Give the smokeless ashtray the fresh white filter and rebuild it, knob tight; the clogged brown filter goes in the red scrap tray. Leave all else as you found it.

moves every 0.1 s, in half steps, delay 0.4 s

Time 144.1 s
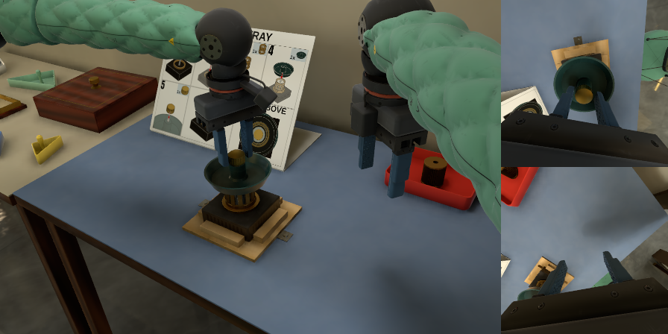C534 R535595382500600500532500405068e530543255 L480606418500600500428500431039e360545458

L496498500500390500500
L496496500501390498500
L498498499500390500500e512466472
L498496499500390500500
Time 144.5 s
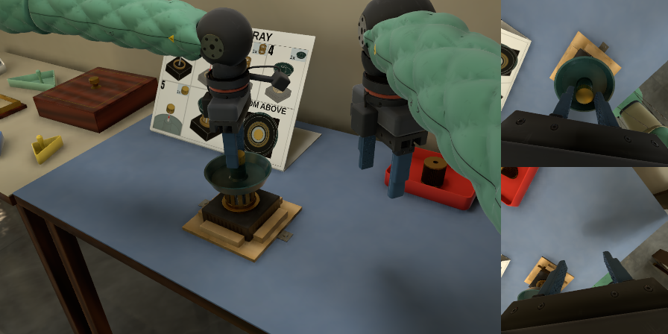C534 R535595382500600500532500405068e530543255 L480606418500600500502500400039e359536453

L498496499500390500500
L497496501500392500500e514464467
L496496500500390500500
L496496498501390498500
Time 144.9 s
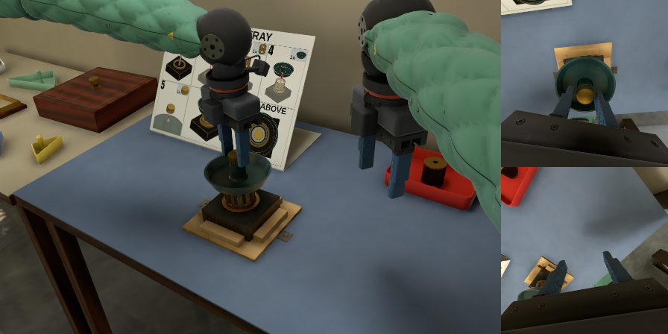C534 R535595382500600500532500405068e530543255 L480607418500600500576500435039e359526447

L497496501500388500500
L497496501500392500500e524460452
L498496499500398500500
L496496498500440500500
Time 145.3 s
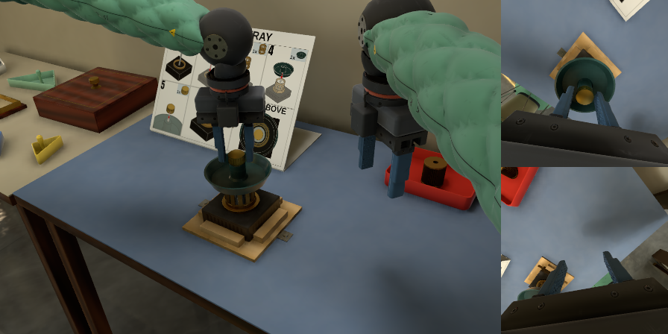C534 R535595382500600500532500405068e529543255 L480606418500600500599500513039e359515439

L496498500500478500500
hold
L497496501500500500461
L498496499
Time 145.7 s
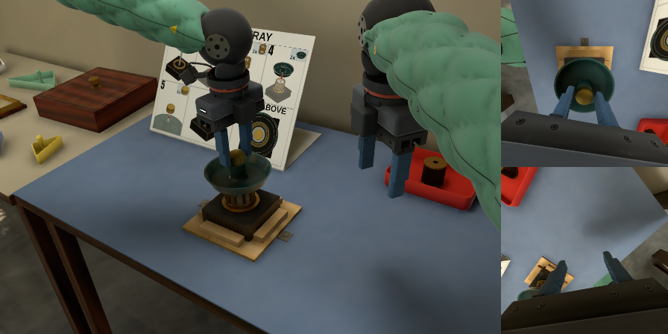C534 R535595382500600500532500405068e530543255 L480606418500600500563500578039e361506430

hold
hold
L496496498501508498500
L496498498501548498500
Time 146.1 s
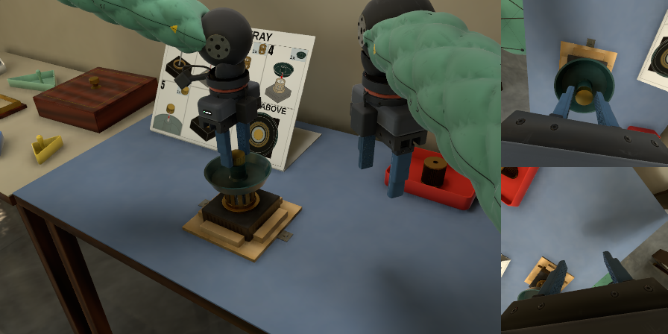C534 R535595382500600500532500405068e530543255 L480606419500600500559500580029e361506429

L498498499500590500500
L498498499500606500500
L496498498498608499500
L496498498498610499500e508562547
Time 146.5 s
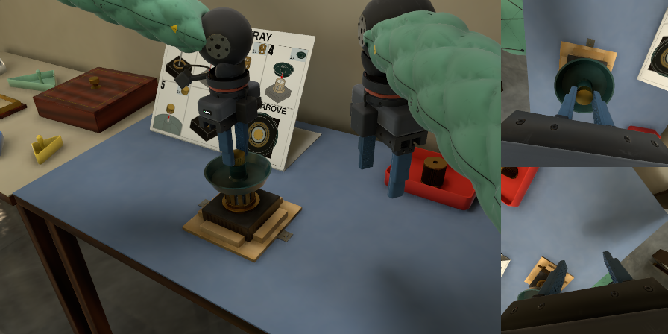C534 R535595382500600500532500405068e530543255 L480606418500600500565500576029e360508432

L495498497500612500500
L495498497500610500500
L495498497498610499500
L495498497497612501500e512560533
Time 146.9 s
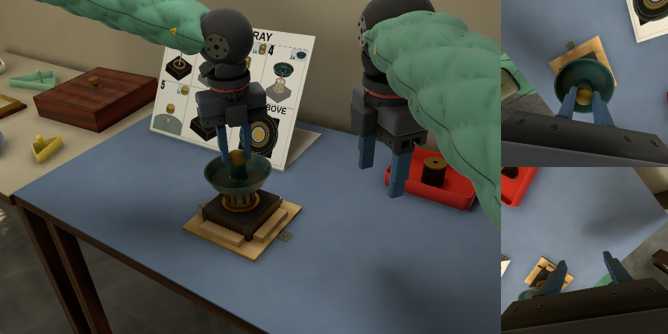C534 R535595382500600500532500405068e530543255 L480606419500600500600500507029e359519442

L494498499499610502500
L494498499500612500500
L494498499500610500500
L494498499499612502500e516552522
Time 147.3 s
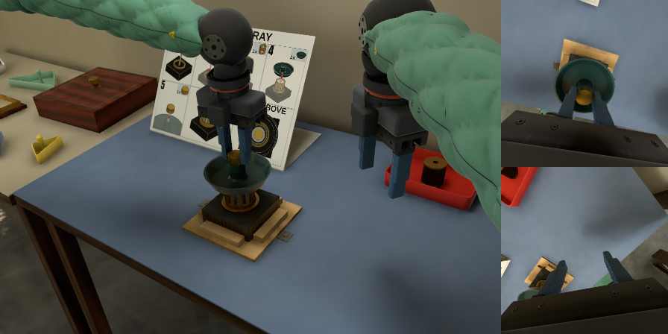C534 R535595382500600500532500405068e529543255 L481606418500600500572500431029e359529450

L493498501499608502500
L494498499500610500500
L496500500500612500500e515548514
L496500500502610501500
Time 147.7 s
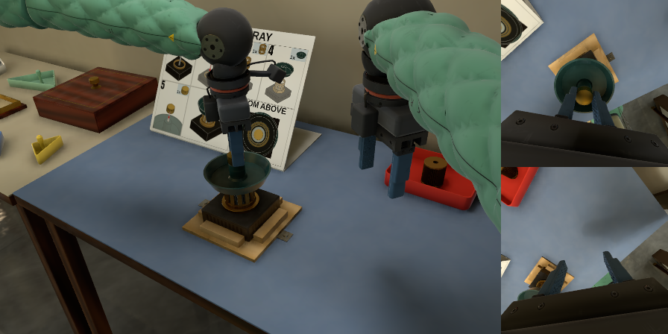C534 R535595382500600500532500405068e529543255 L481606418500600500496500400029e359539455

L495500502502610501500
L495498502499612502500e516546513
L496498503499612502500
L496498504500610500500
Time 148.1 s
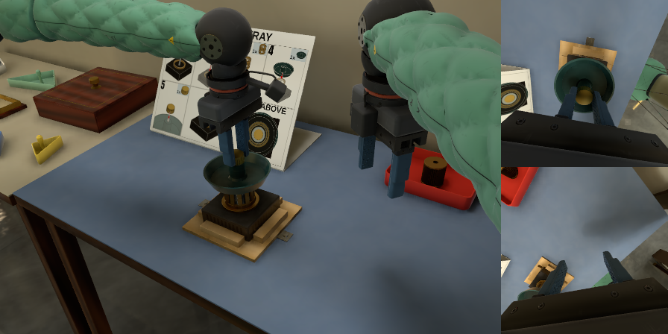C534 R535595382500600500532500405068e529543255 L481606418500600500424500435029e360547458

L496498504500612500500e514540507
L496498503500612500500
L496498503502610501500
L496498503501610498500e513534505
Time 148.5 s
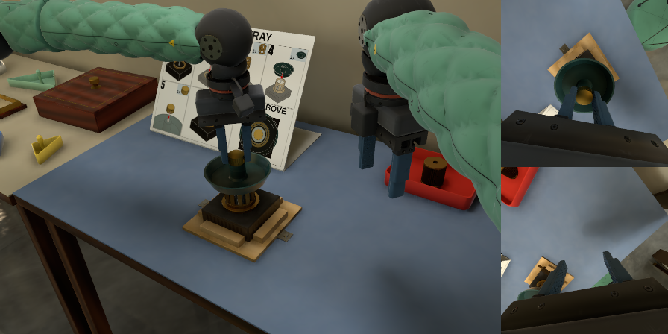C534 R535595382500600500532500405068e530543255 L480606418500600500401500513029e361556461

L496498500500604500500
L495498502502570501500
L497498501500526500500
hold
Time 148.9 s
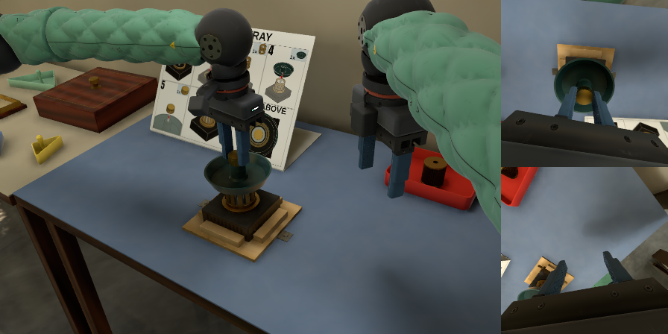C534 R535595382500600500532500405068e530543255 L480606418500600500442500581029e362561463

hold
L496498500500502500517
hold
hold
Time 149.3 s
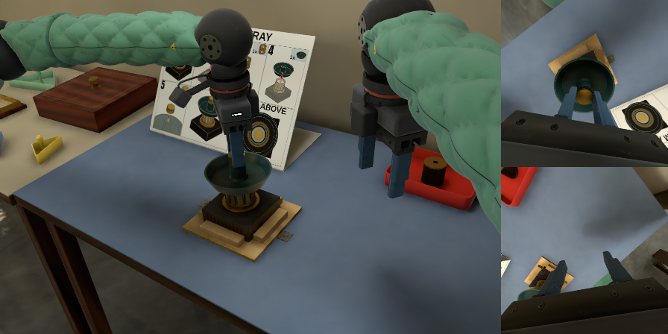C534 R535595382500600500532500405068e529543255 L480606418500600500478500598029e362563463

hold
L497490501
L497476501
L496454498500500500540
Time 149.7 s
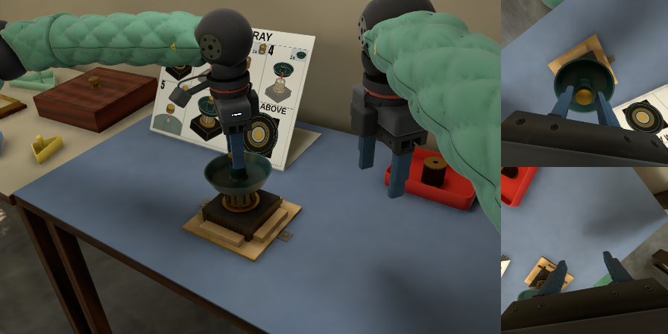C534 R535595382500600500532500405068e529543255 L480607418500600500479500598046e362564463

L494430495500500500540
L489416490501500498540e505464487
L480416483501500498524e500460487
L473424478500500500500
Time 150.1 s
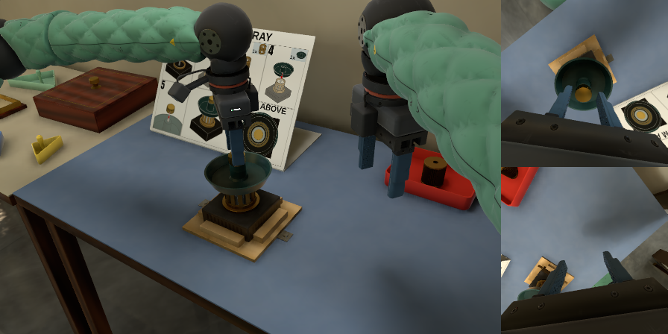C534 R535595382500600500532500405068e529543255 L480602418500600500479500598067e362561463

L471438474
L475454478
L483472485
L488484492
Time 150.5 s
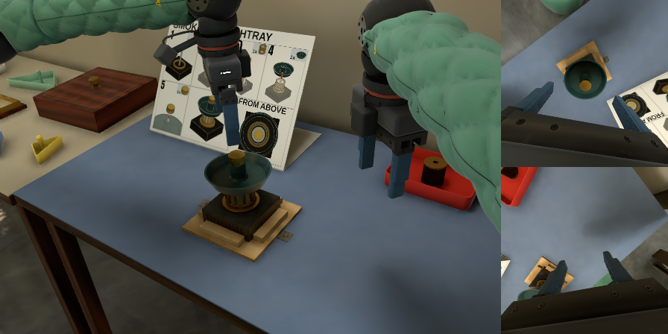C534 R535595382500600500532500405068e530543255 L477585415500600500479500598110e360552460

hold
hold
hold
hold
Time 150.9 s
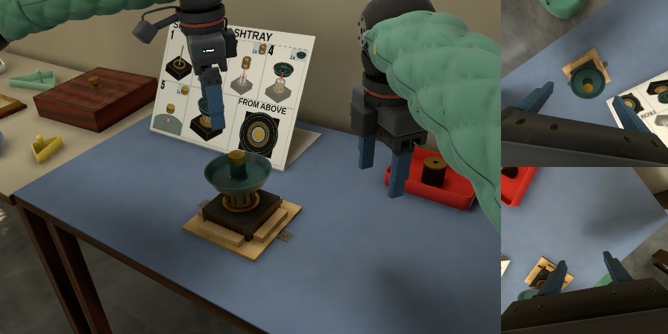C534 R535595382500600500532500405068e530543255 L473578411500600500479500598110e359549459

hold
hold
hold
hold
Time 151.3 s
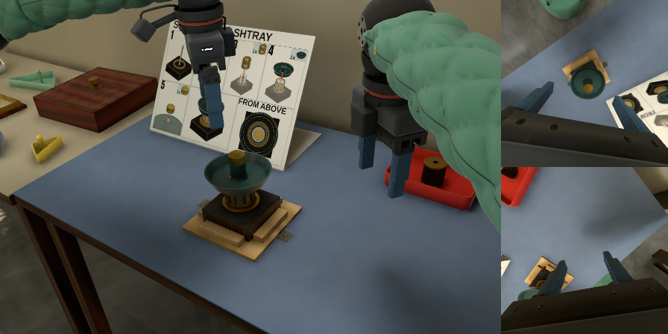C534 R535595382500600500532500405068e530543255 L473578411500600500479500598110e359549459

hold
hold
hold
hold
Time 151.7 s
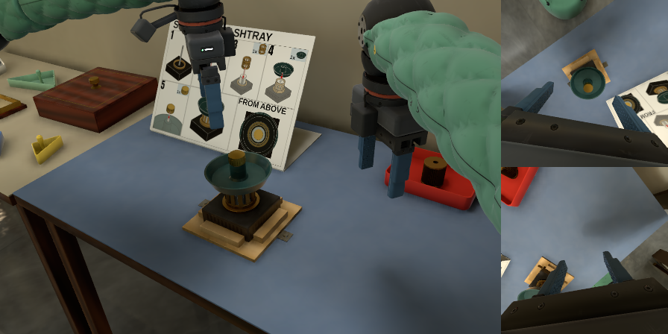C534 R535595382500600500532500405068e530543255 L473578411500600500479500598110e359549459

done
